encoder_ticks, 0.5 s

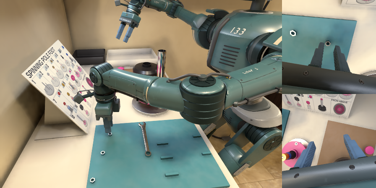R joints 126 72 -107 112 -81 74 15, 474 -303 273, 46 21 -86, 43 -90 1, 66. L joints 84 18 -91 68 -94 85 39, 557 92 51, 0 0 -100, -18 -98 0, 24. Torso joints 364. Base. Camera 517 580 477, -14 -85 -52, -99 16 0
3486,2872,835,3325,1124,2886,2219,66,3003,2254,1009,2816,978,3015,2493,24,364,0,0,2048

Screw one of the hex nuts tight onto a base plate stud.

3486,2872,835,3324,1124,2886,2219,66,2998,2253,1006,2815,972,3006,2487,24,364,0,0,2048
